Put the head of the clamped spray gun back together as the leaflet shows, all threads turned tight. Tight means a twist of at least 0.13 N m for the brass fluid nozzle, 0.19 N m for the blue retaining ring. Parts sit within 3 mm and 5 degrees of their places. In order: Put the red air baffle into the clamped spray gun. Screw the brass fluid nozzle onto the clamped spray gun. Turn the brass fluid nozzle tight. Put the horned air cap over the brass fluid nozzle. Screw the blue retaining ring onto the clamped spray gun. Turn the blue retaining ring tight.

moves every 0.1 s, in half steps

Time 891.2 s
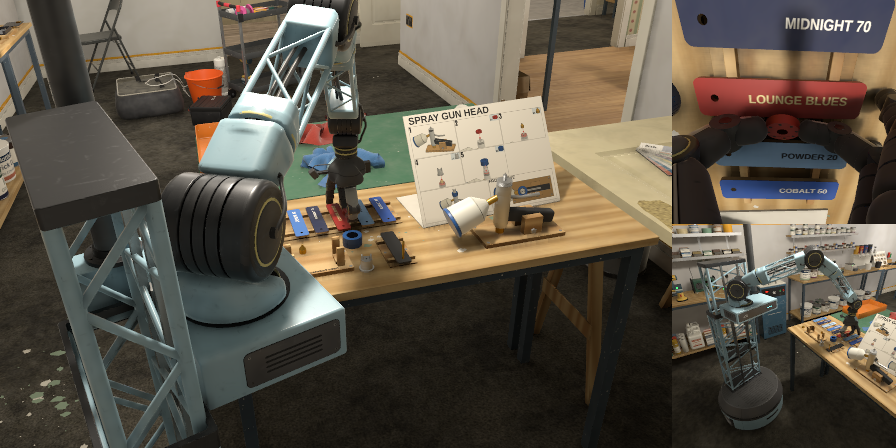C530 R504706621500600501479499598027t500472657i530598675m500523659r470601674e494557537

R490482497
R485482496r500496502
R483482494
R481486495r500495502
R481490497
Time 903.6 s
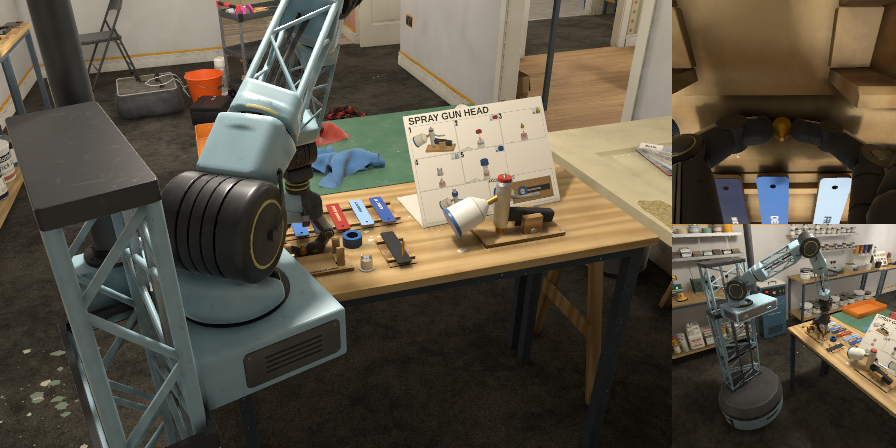C530 R474710580500600500402500483015t500478657i530623659m500516659r470622660e497540527

Ri500493506m500494497r500492506
Rt500504499i500492506m500493498
R502500500i500492506m500494498r500492506
R502476500500500498500
R506448499t500505499i500492506m500493497r500492506e491458477
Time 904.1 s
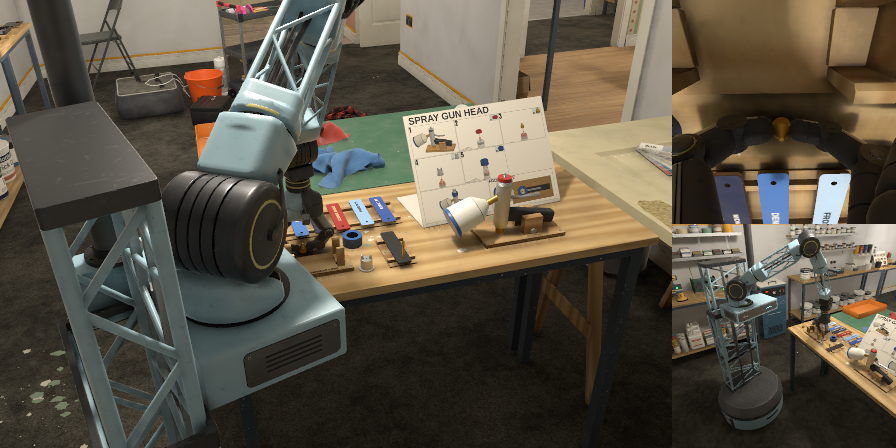C530 R474707580499600500401499483013t500478657i530614666m500515659r470614665e498540527

R518416501502498498500i500492505r500492505e504440457
R535400501i500492505r500492505
R561402504500496500500i500492505r500492505
R579414505498496500500i500492505r500492505
R596430507498496500500i500492504r500492505
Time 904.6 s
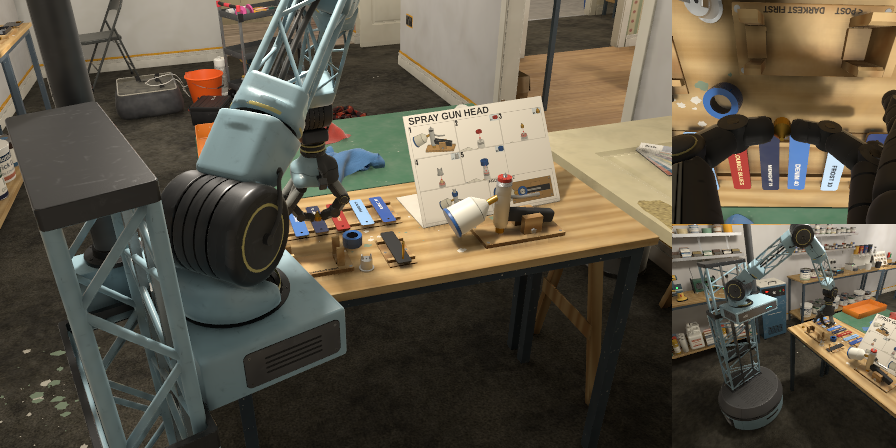C530 R487685581500600500402500480013t500479657i530603673m500515660r470603673e505526513

R604440510498496500500
R608450509500496500500
R611454511500496500500i500496502r500499500
R612462509500496500500
R614464508500494500500
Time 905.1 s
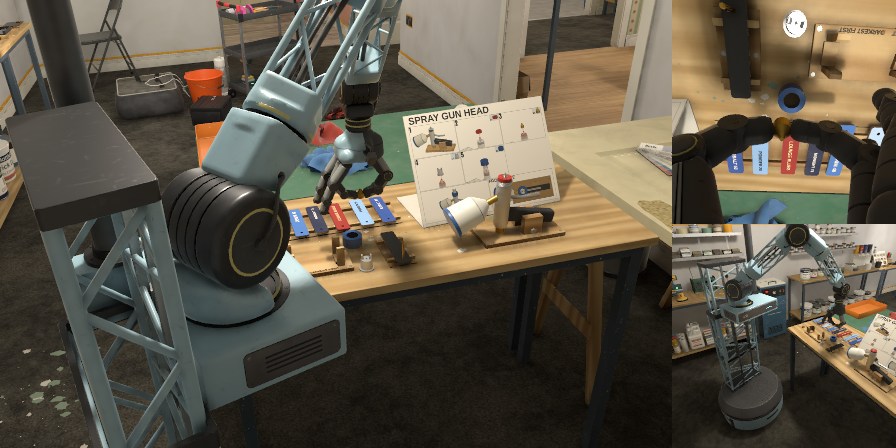C530 R514673583500600500403500476013t500479657i530596676m500515660r470598675e520523501

R616470508500494500500r500498501
R615470510500494500500
R616472510500496500500
R616474508500496500500
R616476508500494500500
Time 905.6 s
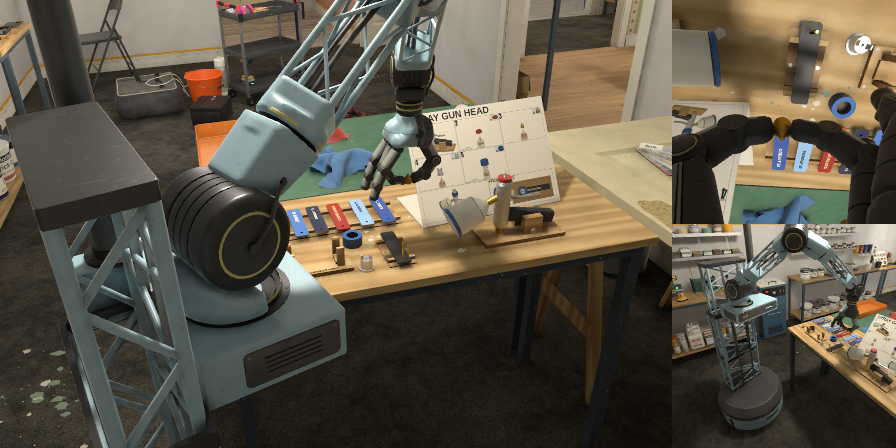C530 R543665585499600500404499472013t500479657i530595676m500515660r470596676e533527494

R616476510
R616476510502496498500
R616476508502496498500
R616478508500494498500
R618480510500496500500
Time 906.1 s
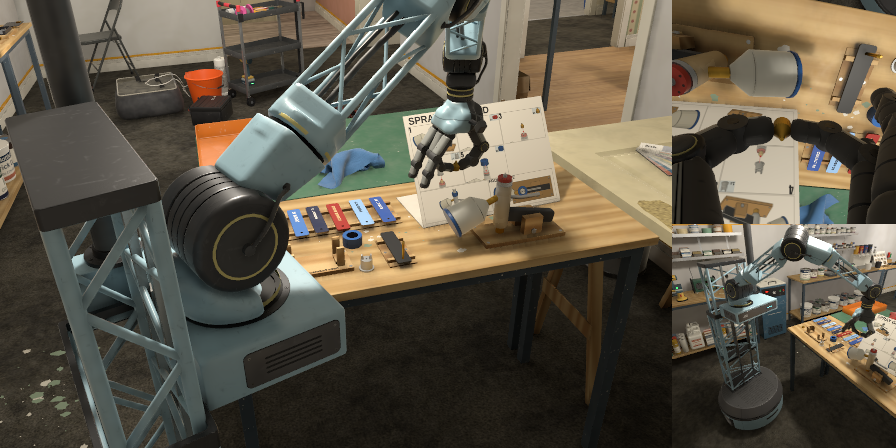C530 R572659588500600499406499467013t500479657i530595677m500515660r470596676e543535490

R616482510500496500500
R616484508502496498500
R610494507
R596510509
R559528506
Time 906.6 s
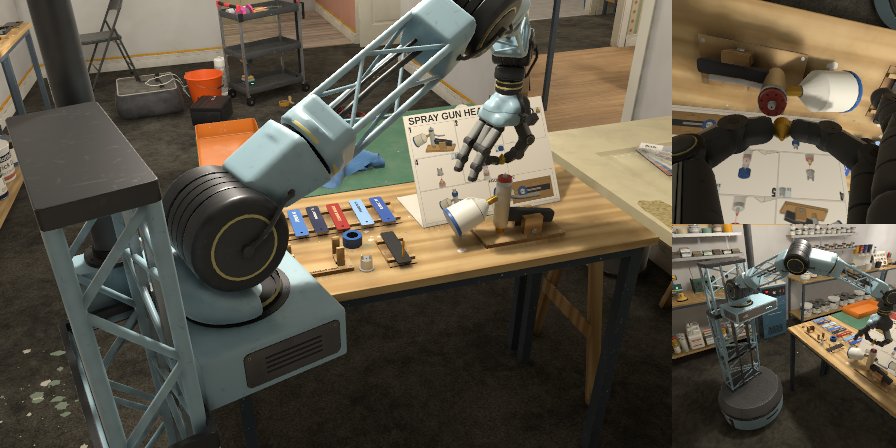C530 R599658590499600500406499465013t500479657i530595677m500515660r470596676e552549492

R523536503
R500526500
hold
hold
hold
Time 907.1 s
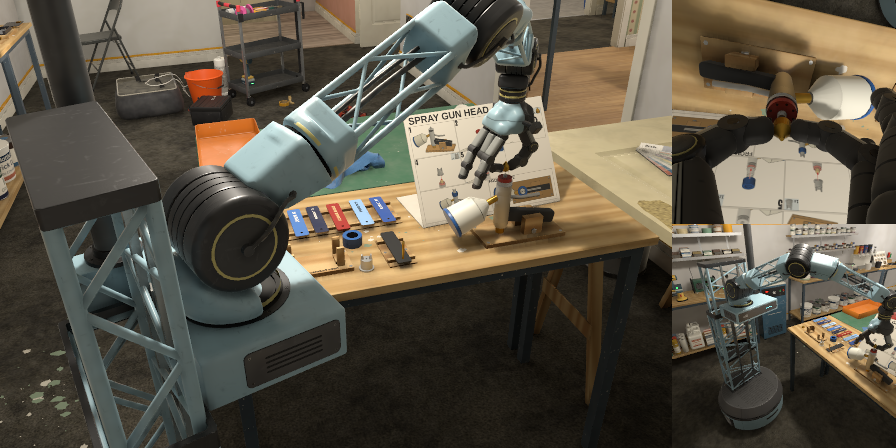C530 R600663590500600500406500465013t500479657i530595677m500515660r470596676e553553493

hold
R502506500t500503499m500494498r500499500
R502514498m500495498
R502518498t500502499i500503498m500496498r500502499
R500514498i500505497m500496498r500505497
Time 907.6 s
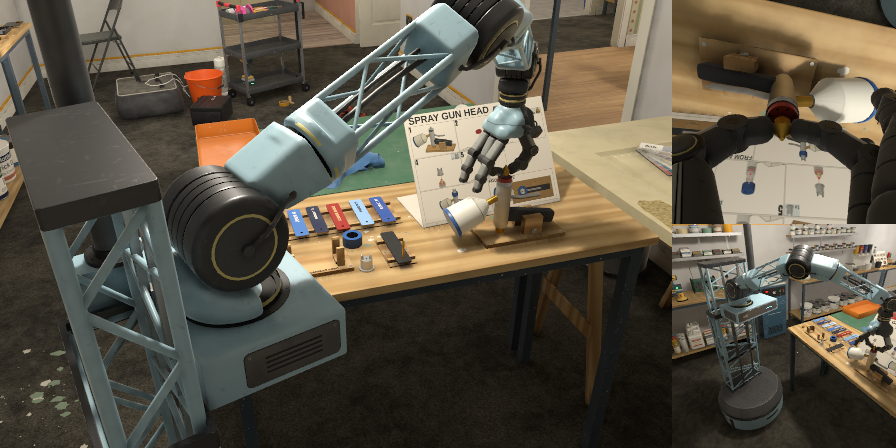C530 R601665590500600500406500465013t500479657i530596676m500516660r470596676e553554493

R500506500i500508496r500507496
Rt500501500i500508496m500496499r500508496
Ri500508496m500497499r500508496
Ri500507496r500507496
Ri500506497r500505497
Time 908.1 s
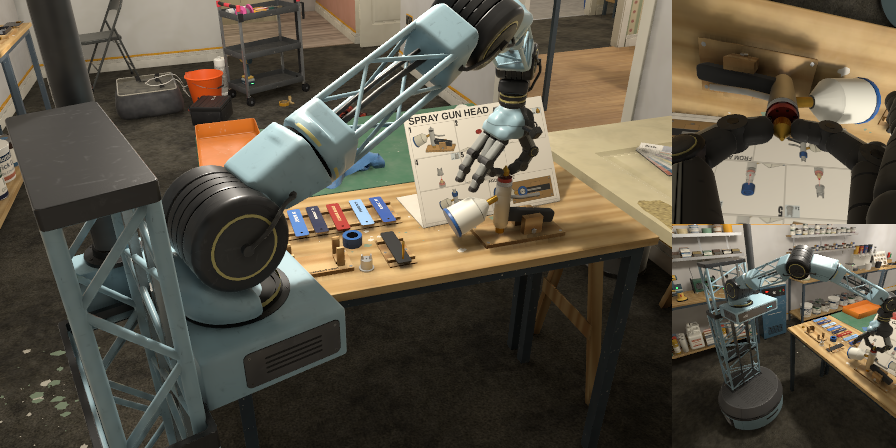C530 R601666590500600500406500465014t500478657i530607670m500516660r470607670e553554493

R500502502500520502500t500503499i500503498m500494498r500503498
R500502502500556500500t500504499i500496502m500493497r500496502
R500502502498586500500r500492504
R500502502498598500500i500492504r500492505
R500502502498598500500i500492504r500492504
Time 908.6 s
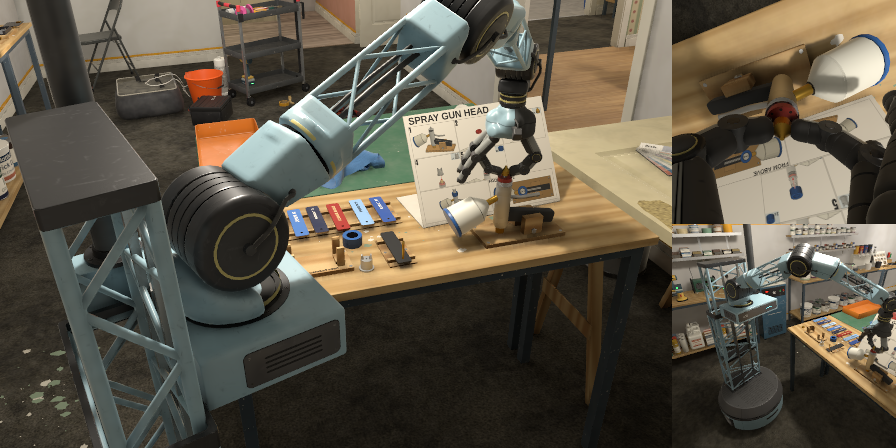C530 R601666590500600500403500523013t500479657i530603672m500515660r470602673e550553496

R500502500500598500500i500492504r500493503
R500500500500598500500
R502500500498598500500i500496502r500497501
R502500500498598500500
R502500500498598500500
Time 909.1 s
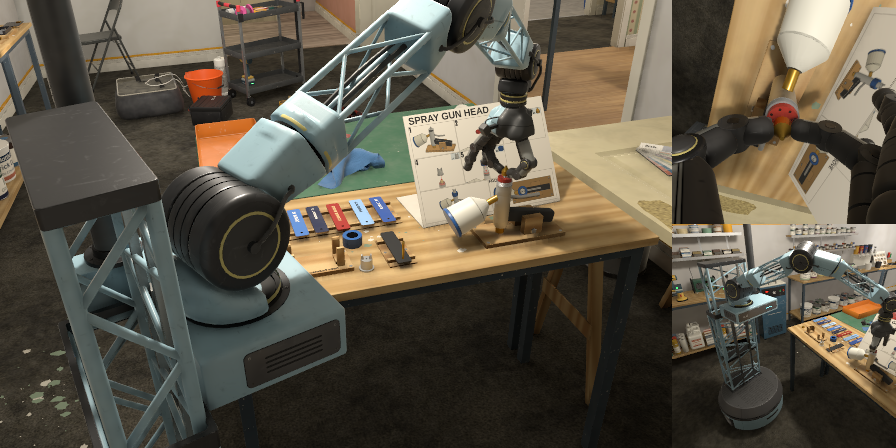C530 R601666590500600500453500588013t500479658i530596676m500515660r470595675e545550501

R500500500500598500500
R500502500498596500500
R500500498498596500500
R502500498498596498500
R500500498498598498500
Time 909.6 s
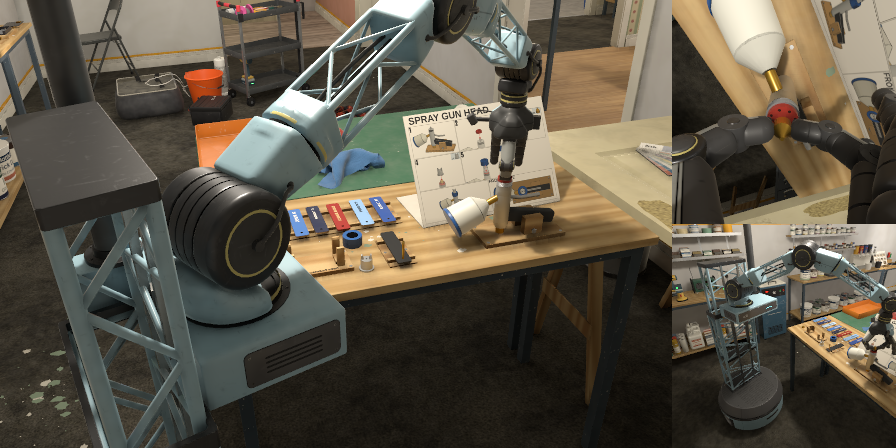C530 R601666590500600500535500594013t500479658i530595676m500515660r470595675e539548506

R500502498500598500500
R500502498500598500500
R500500498500598500500
R500500500498598500500
R500502498498598500500
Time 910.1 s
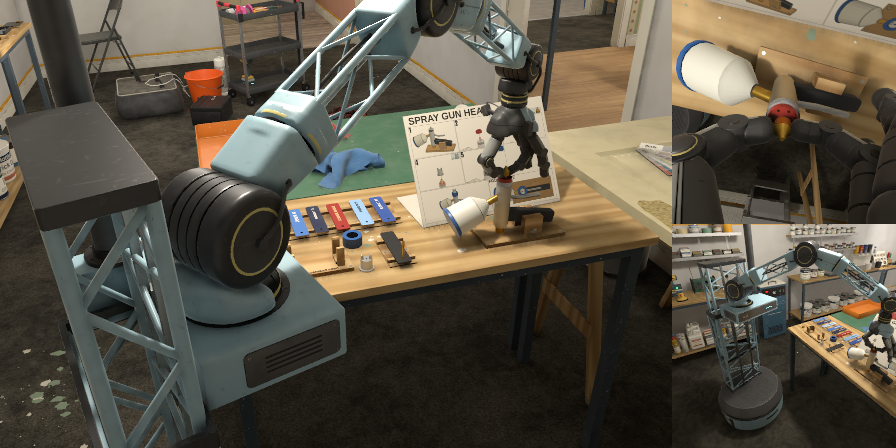C530 R601666590499600500594501535013t500479658i530595676m500516660r470595675e533548511

R500502498498598498500
R498500498500598498500
R498500498500598500500
R498502500500596500500
R498502500498596500500
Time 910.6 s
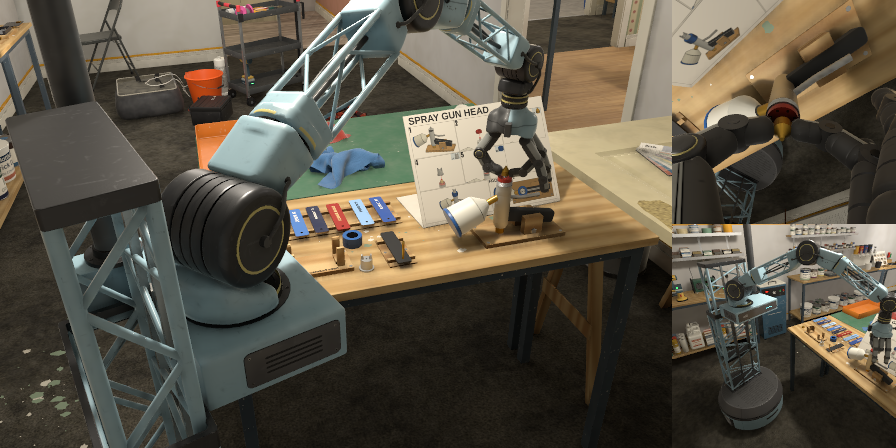C530 R601666590500600500588500453013t500479658i530595676m500516660r470595675e527548516

R498500500498598500500
R498502500498598500500
R498502500498598498500
R498502500498598498500
R498502500500598498500
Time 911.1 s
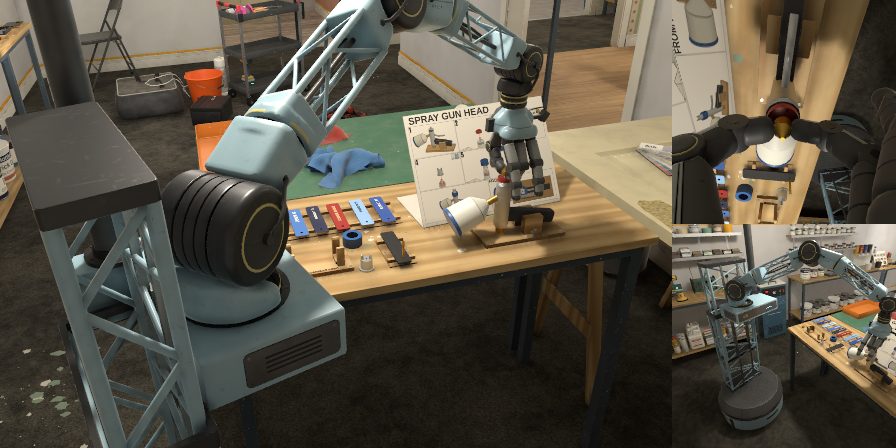C530 R601666590500600500522500402013t500479658i530595676m500516660r470595675e521550521

R500502500500598500500
R500500500500582500500
R500502502498548500500
hold
hold
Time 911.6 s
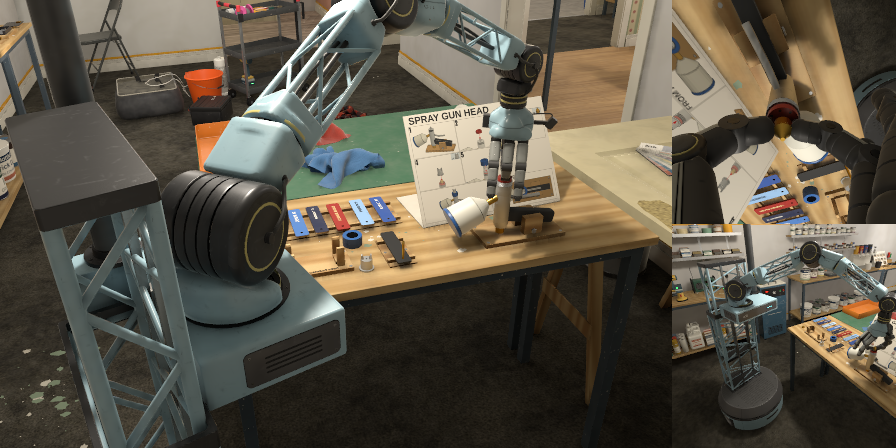C530 R601666590500600500475500403013t500479658i530595676m500516660r470595675e517552525

hold
Rt500502499m500495498
Rt500501500m500499500
R500500500500496500500t500499500m500501500
R500500500500490500500
R500502500500460500500t500498500
R502500500502426500500t500498500m500501500
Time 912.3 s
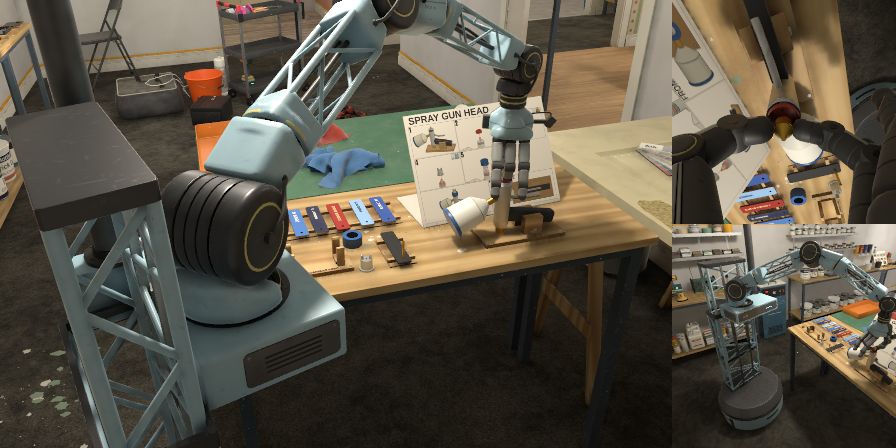C530 R601666590500600500493500400016t500478658i530595676m500518660r470595675e518551524

R502498500502406500500t500495500i500502499m500504500r500502499
R502498500502402500500t500497500m500505500
R500498500500402500500m500503500
R500500500500402500500i500514493m500502500r500513493
R502498498500402502500i500520488r500516491
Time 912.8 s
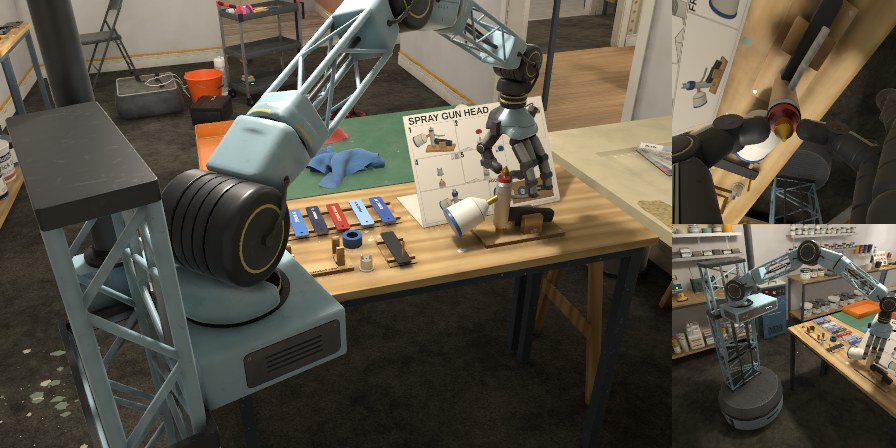C530 R601666590500600500570500429024t500475657i530603672m500522660r470602672e523549519

R500498498502402502500i500519488r500521487
R502498500502402502500i500514489r500513491
R500498500502404500500i500510492r500510493
R500500502502404500500t500501500i500507494r500507495
R500500500502404500500
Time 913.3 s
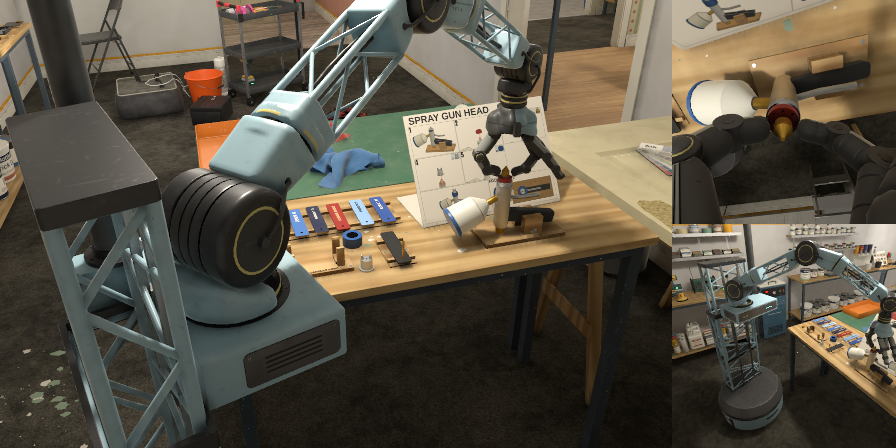C530 R601666590500600500600500506024t500475658i530623658m500522660r470622659e529548514

R500500500500402500500i500502498r500504497
R500498500500402500500
R498500500500402502500
R500500498502404502500i500501500
R500500498502404500500
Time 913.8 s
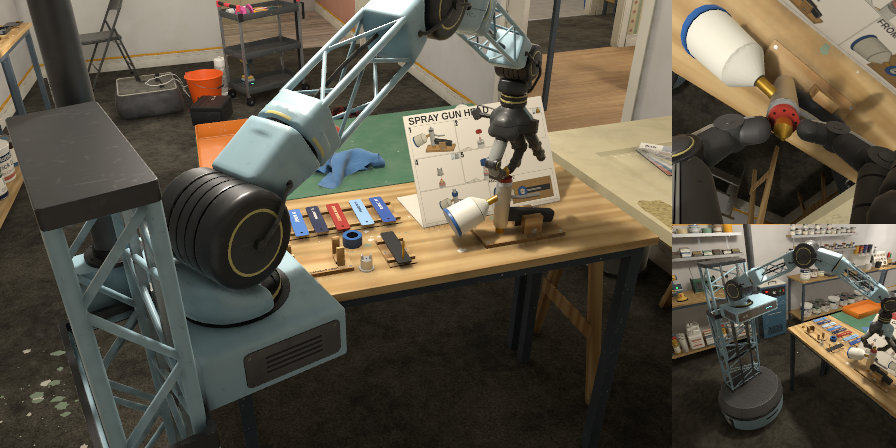C530 R601666590500600500562500579024t500475657i530625656m500522660r470625657e536548509

R500498500502404500500
R498498500500402500500
R500500500500402500500
R500500500500404500500
R500500500500404502500
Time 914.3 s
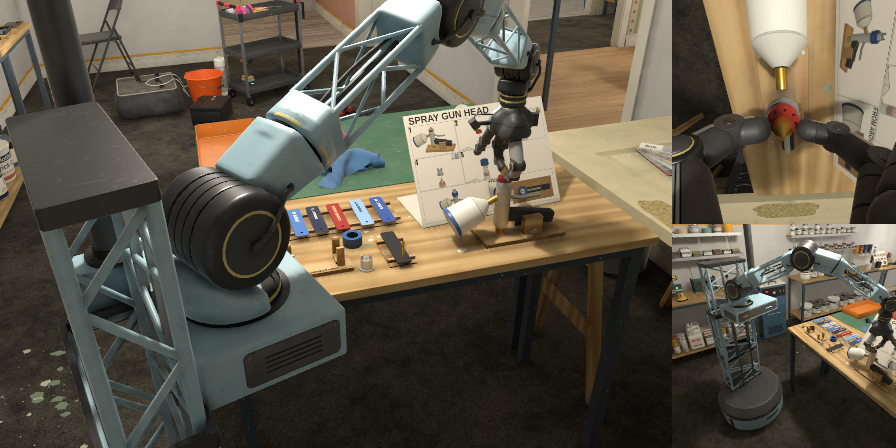C530 R601666590500600500482500598024t500475658i530625657m500523660r470625657e541549504

R500500498500404502500
R500500498502402500500
R500500498502402500500
R498500500502402500500
R500500500500404500500
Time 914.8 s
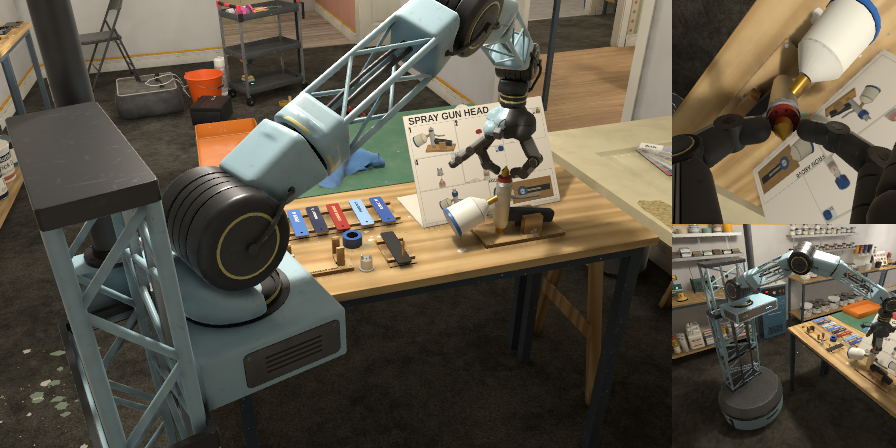C530 R601666590500600500414500551024t500475658i530625657m500523660r470625657e547551499

R500498500500404500500
R500498498500404500500
R500500498502402502500
R500500498502406502500
R500500500500434500500
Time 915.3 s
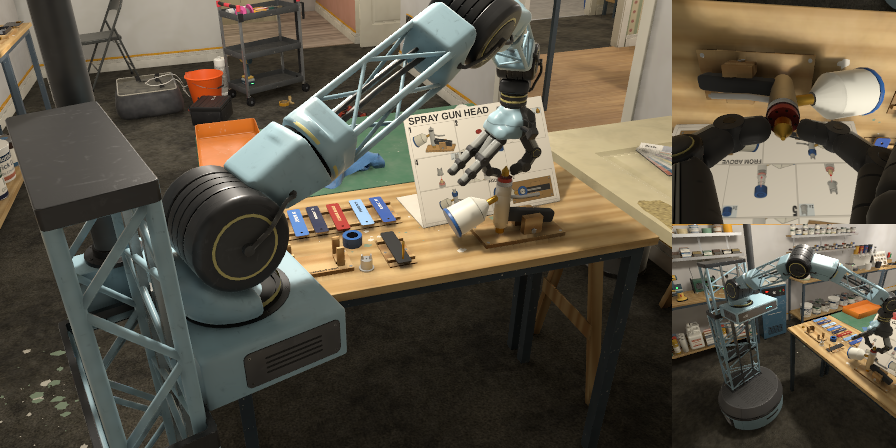C530 R601666590500600500404500471024t500475658i530625657m500523660r470625657e553554494

R500500500500470500500
hold
hold
hold
Rt500502501m500497500
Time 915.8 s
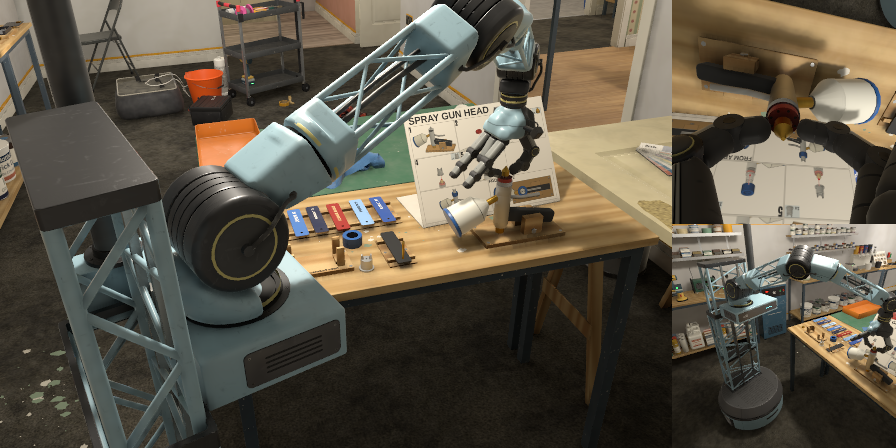C530 R601666590500600500406500465024t500475658i530625657m500522660r470625657e553554494

R500500500500502500500t500505501m500495500
R500498500500504500500t500505500m500495500
Rm500495500
R498500500500502500500t500499500m500495500
R500500498500502500500t500500499m500498499
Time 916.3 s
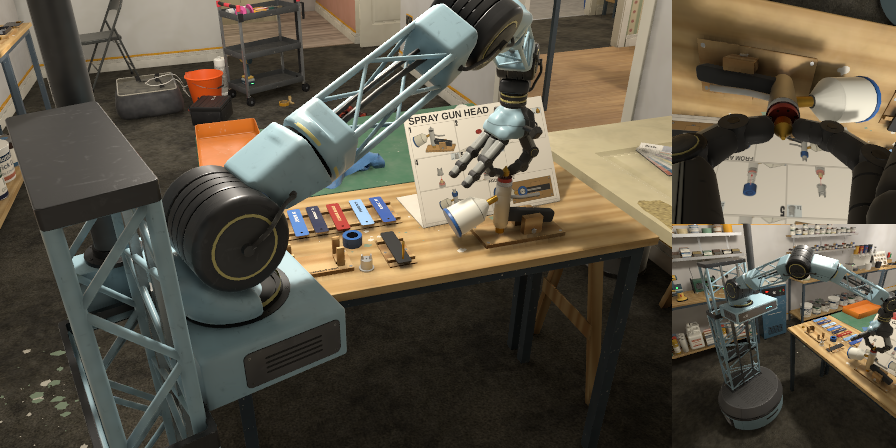C530 R601666590500600500406500467015t500478658i530625657m500517661r470625657e553554494

R500500498500504500500t500502498i500498501m500496497r500498502
R500500500500510500500t500504497i500494505m500494496r500494505
R500500500500540500500t500505497i500490508r500491508
R500498500500572500500t500505498i500492506m500493497r500491507
R500498500500594498500i500494504r500492506e486488514
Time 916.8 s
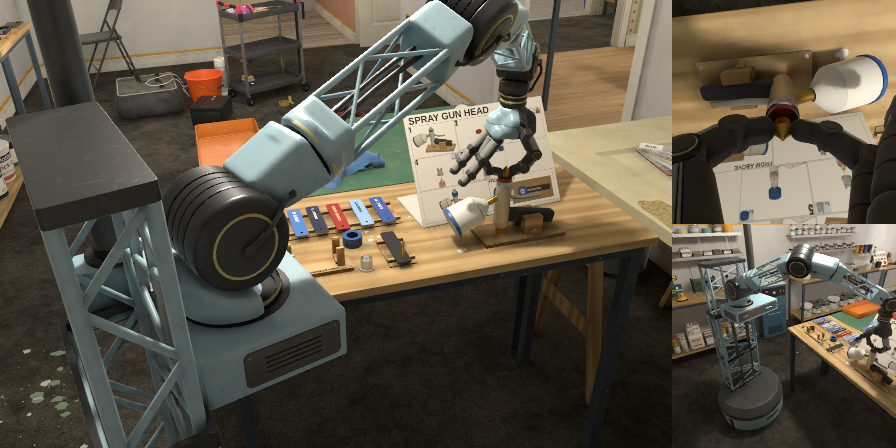C530 R601666590500600500400500500013t500479657i530610669m500516660r470616664e552553495

R500498500498598498500i500498502r500492506
R500500500498598500500r500492505
R500500500500598500500i500502499r500492505
R500500500500596500500
R500498500500596500500i500499501r500493504
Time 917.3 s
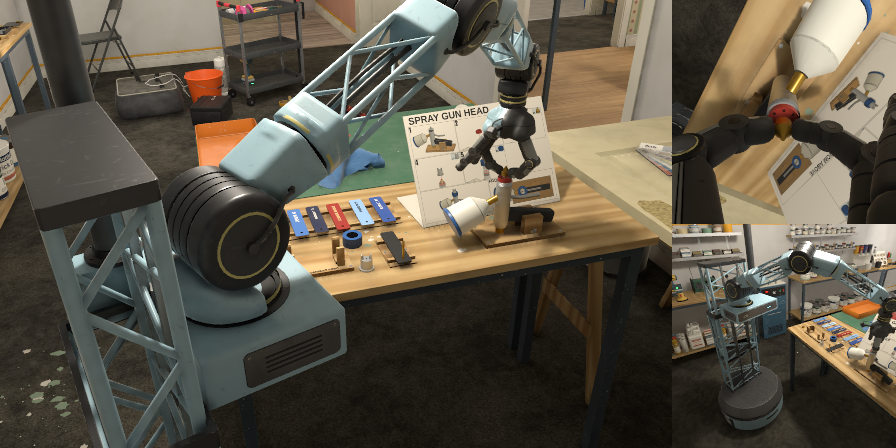C530 R601666590500600500434500575013t500480657i530608670m500516660r470606671e547550499

R500500500498596500500
R500500500498598500500r500494503
R502500500498598500500
R502500500500598500500m500493497r500497501
R500500500500596500500r500496501
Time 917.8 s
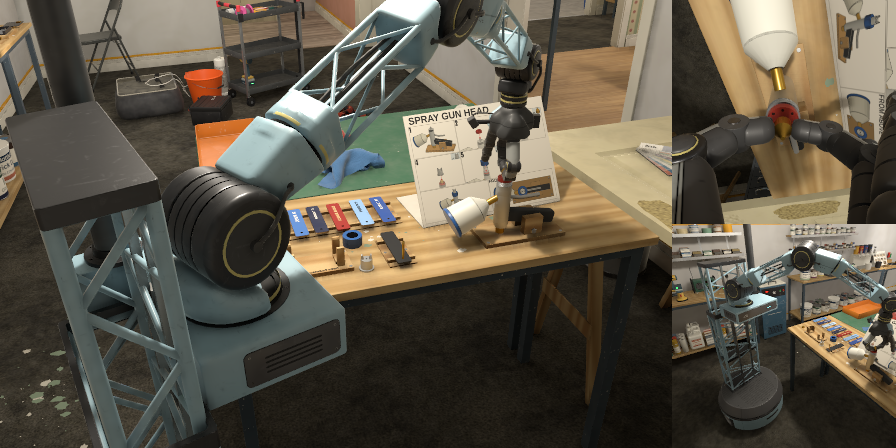C530 R601666590500600500514500599013t500480657i530607671m500516660r470598675e541549504

R500500498500596500500
R500500498498596500500
R502500498498598500500
R500500500498598498500
R500500498500600498500
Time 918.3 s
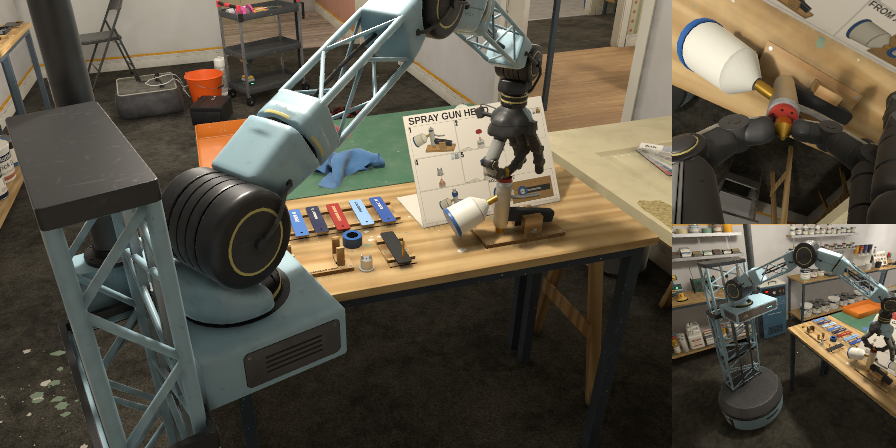C530 R601666590500600500583500555013t500480657i530607671m500516660r470595676e535548509

R500500498500600500500
R500500498500600500500
R500500498498598500500
R500500500498596500500
R500500500498596500500
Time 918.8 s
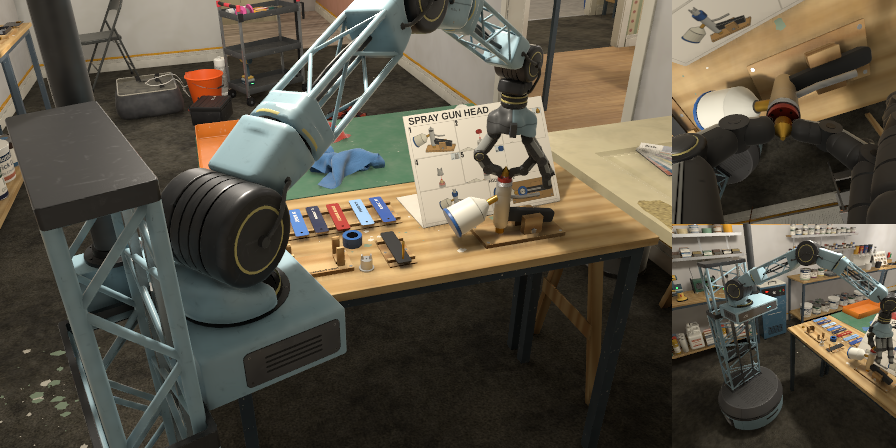C530 R601666590499600500596500473013t500480657i530607671m500516660r470595676e529548515

R500500500500598500500
R500500498500598498500
R500500498498596498500
R500500500498596500500
R500500500500596500500
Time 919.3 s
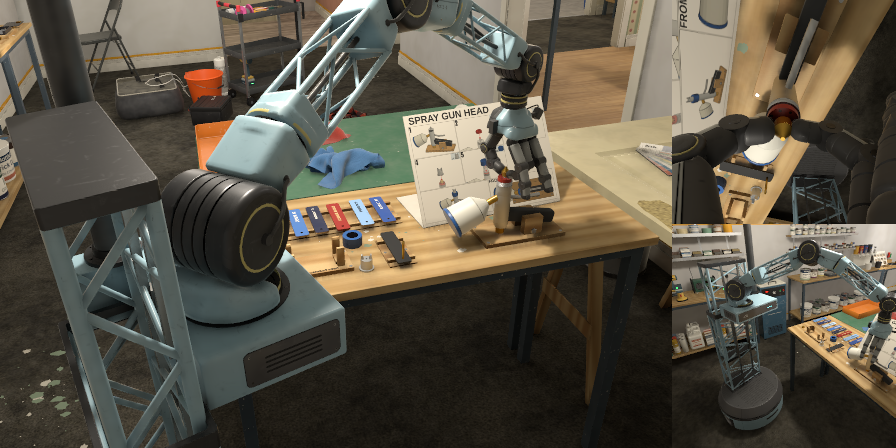C530 R601666590500600500544500410013t500480657i530607671m500516660r470595675e523549520

R500500498500598500500
R498500500498598500500
R500502500498594500500
R500500500498562500500
R500500500500526500500
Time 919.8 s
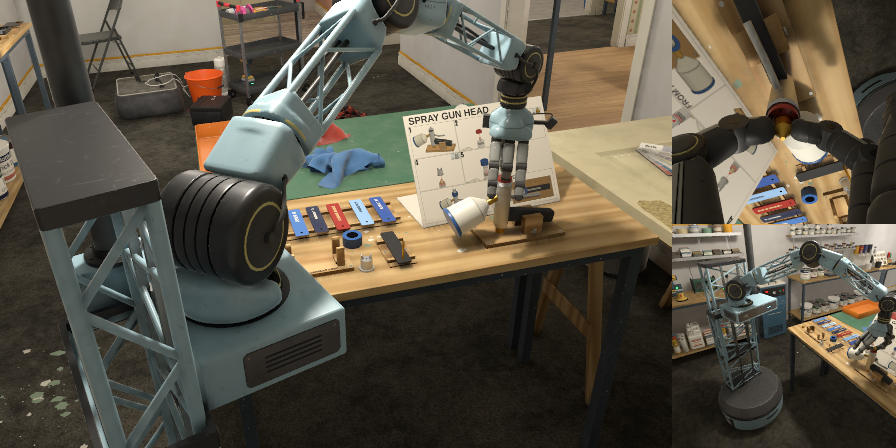C530 R601666590500600500475500403013t500480657i530607671m500516660r470595675e518551524

R500500500500504500500
hold
hold
R500500498500498500500t500502499m500496498
Rt500501500m500499500
R500500500500496500500t500499500m500501500
